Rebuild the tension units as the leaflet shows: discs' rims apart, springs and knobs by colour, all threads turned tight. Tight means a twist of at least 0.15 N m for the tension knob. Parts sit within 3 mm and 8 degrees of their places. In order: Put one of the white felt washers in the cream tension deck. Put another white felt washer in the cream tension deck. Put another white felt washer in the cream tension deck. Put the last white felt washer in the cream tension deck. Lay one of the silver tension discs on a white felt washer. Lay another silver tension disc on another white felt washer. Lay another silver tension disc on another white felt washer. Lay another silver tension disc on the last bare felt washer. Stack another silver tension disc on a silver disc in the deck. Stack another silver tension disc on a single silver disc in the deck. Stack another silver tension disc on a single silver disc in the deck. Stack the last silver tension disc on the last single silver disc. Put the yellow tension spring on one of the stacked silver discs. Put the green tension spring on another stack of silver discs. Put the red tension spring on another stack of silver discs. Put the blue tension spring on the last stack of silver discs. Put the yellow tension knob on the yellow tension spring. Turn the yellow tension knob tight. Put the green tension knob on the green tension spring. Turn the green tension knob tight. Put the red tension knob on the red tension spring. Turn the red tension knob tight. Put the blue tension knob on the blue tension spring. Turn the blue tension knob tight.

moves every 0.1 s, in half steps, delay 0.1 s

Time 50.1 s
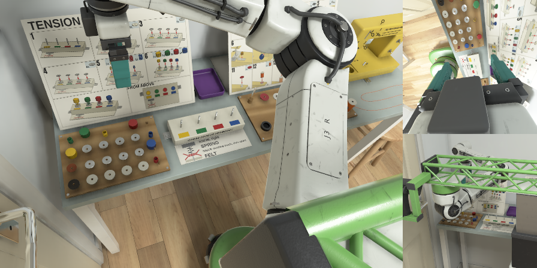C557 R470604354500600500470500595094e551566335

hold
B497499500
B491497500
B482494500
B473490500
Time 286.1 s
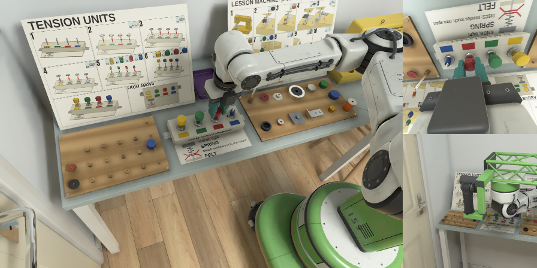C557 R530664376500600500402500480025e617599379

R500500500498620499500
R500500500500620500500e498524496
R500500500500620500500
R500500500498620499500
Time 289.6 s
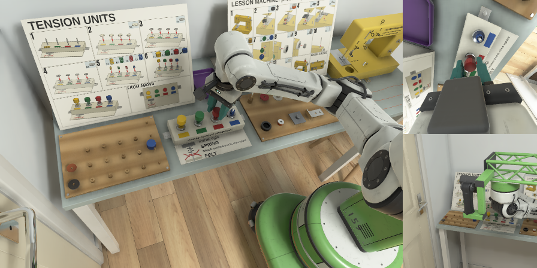C557 R530664376500600500583500444032e613628371

R500500500499382502500e512460515
R500500500499380502500
R500498500500380500500
R501500498500380500500e506462513
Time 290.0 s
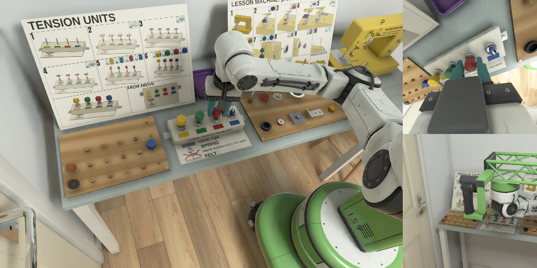C557 R530664376500600500596500527032e615620373

R500498500500380500500
R500498500500380500500
R500500500500380500500e506466509
R500500500500380500500
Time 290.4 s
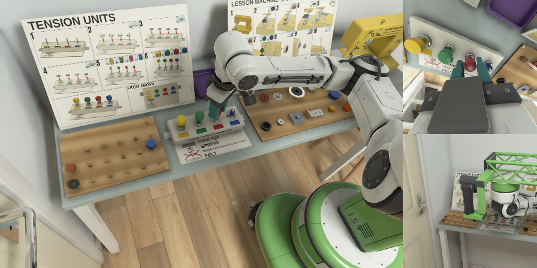C557 R530664376500600500539500592032e616612376

R500500500500380500500
R500500500499380502500e503470507
R503498499500380500500
R501498498500380500500
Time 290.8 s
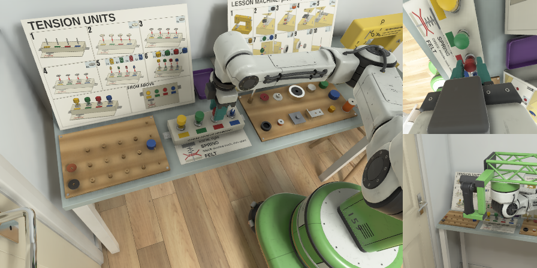C557 R530664376500600500453500588032e617606377

R498500499500380500500
R500500500500380500500e501470506
R500498500499380502500
R500498500499380502500
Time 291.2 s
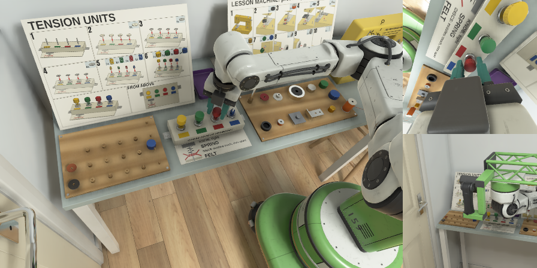C557 R530664376500600500402500518032e616600378

R500500500500380500500e495474504
R500500500502380501500
R500500500502380501500
R502500501500380500500
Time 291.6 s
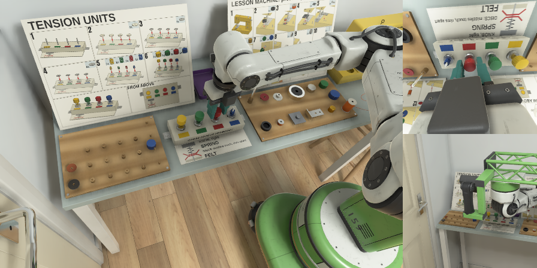C557 R530664376500600500424500435032e616595379

R500498500500380500500
R500498500499398502493e499478502
R500498500500444500500
hold
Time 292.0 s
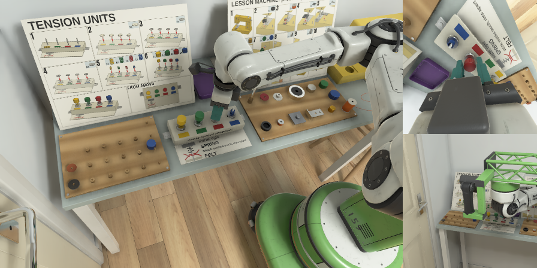C557 R530664376500600500492500400032e615591380

hold
R501500498500500500493
hold
R501500498500518500500
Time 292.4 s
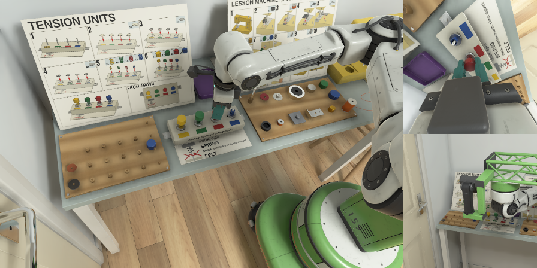C557 R530664376500600501495501400026e615591380

R501500498500564500500
R501500498500604500500
R501500498500620500500
R501500498500622500500e507520497
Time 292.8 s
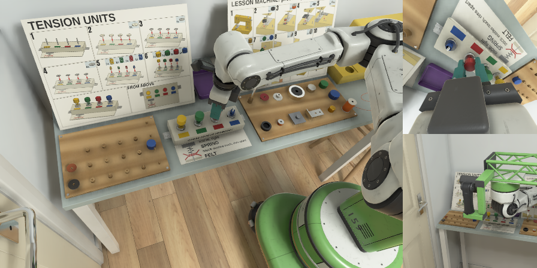C557 R530664376500600501445501416025e616595379

R501500498500622500500
R501500498500622500500
R501500498500622500500
R501500498500622500500e501526496
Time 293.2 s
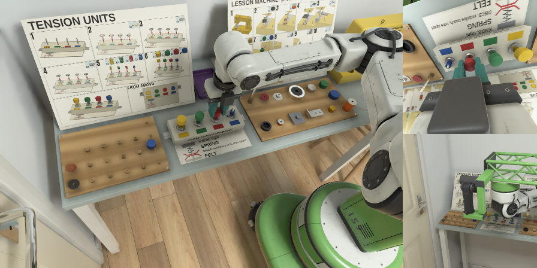C557 R530664376500600500400500490025e616600378

R501500498500622500500
R499500497500622500500
R498500499500622500500e501526496
R498500499500622500500
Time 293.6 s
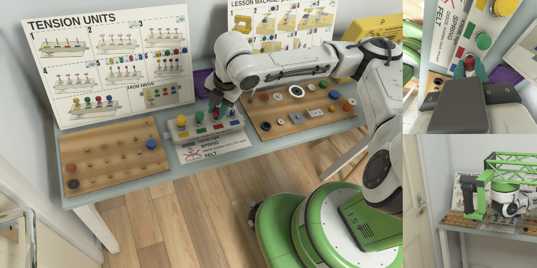C557 R531664376500600500430500572025e616605377

R498500499500622500500
R498500499500622500500e500530493
R498500499500622500500
R498500499500622500500
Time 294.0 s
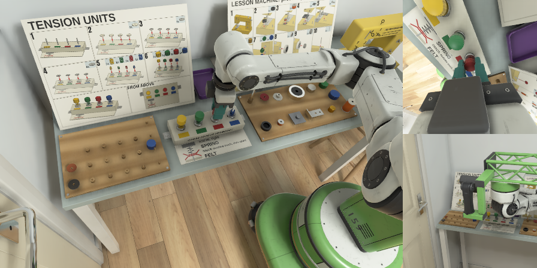C557 R531664376501600500512500599025e616612376

R498500499500622500500e498532492
R500500500500622500500
R500500500500622500500
R500500500500620500500
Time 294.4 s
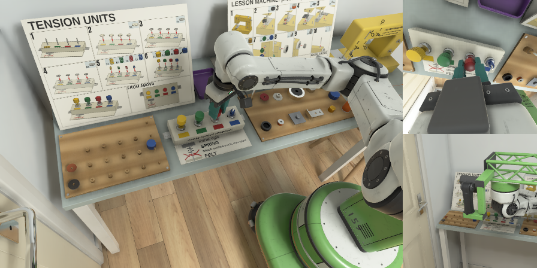C557 R531664376500600500586500552025e615619374

R500500500500620500500e493534488
R500500500500620500500
R500500500500620500500
R500500500500602500500e490530486
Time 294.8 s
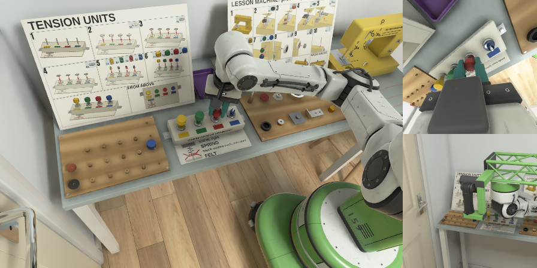C557 R530664376500600500594500466025e614628371

R500500500500556500500
hold
R500500500500502500500
hold
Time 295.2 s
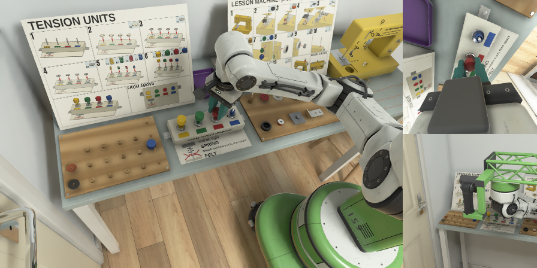C557 R530664376500600500576500435025e613629370

hold
R500500500500500500510
R500500500500500500507
hold
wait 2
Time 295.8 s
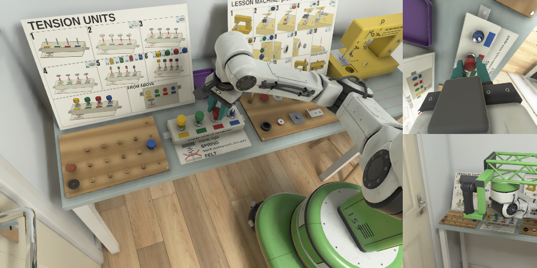C557 R530664376500600500576500435032e613629370

hold
R500500500500480500500
R500500500500436500500
R500498500500398500500e509464515
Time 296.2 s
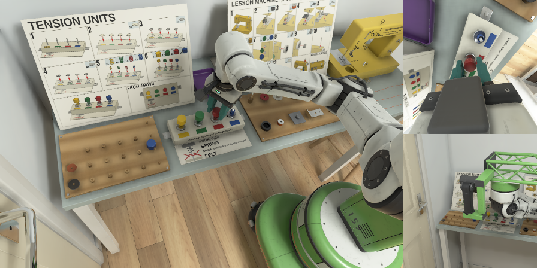C557 R530665376500600500588500452032e613628370

R500498500500382500500
R500500500500380500500e512460515
R500500500500380500500
R502498501500380500500
